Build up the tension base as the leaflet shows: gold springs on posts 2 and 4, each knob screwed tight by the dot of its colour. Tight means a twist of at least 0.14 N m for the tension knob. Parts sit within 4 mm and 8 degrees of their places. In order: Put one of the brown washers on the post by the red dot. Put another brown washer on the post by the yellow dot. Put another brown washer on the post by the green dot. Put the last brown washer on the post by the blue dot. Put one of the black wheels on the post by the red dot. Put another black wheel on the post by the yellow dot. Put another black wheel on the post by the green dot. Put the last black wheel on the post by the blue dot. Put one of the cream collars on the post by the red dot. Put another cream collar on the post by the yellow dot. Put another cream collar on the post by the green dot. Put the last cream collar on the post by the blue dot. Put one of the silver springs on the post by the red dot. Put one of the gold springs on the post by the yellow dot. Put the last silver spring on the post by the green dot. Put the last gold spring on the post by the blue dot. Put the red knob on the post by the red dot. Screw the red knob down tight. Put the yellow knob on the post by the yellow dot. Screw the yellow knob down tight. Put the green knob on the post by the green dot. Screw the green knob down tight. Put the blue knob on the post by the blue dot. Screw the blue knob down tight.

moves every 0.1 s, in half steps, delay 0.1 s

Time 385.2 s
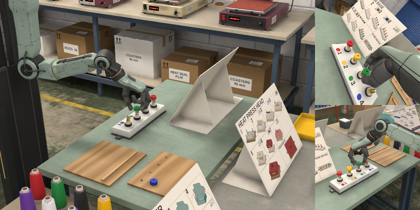C526 R472723706500600500600500508030t519532648i530581650m509581649r487548579e360679722

R501500498500438500500
R501500498502434501500
R501500498501428503500
R501500498499422502500
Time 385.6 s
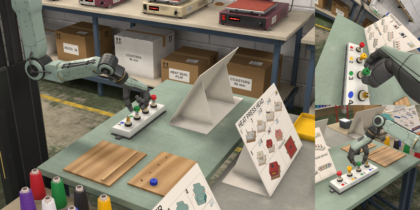C526 R472723706501600500585500552030t519532648i530581650m509581649r487548579e370679718

R501500498499418502500
R503500499501416503500
R503500499501416503500
R502500501501418503500
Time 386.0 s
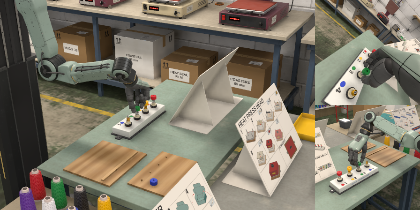C526 R472723705501600500539500592030t519532648i530581650m509581649r487548579e387677710

R500498500500446504500
R500498500
R499500502499498502500
hold
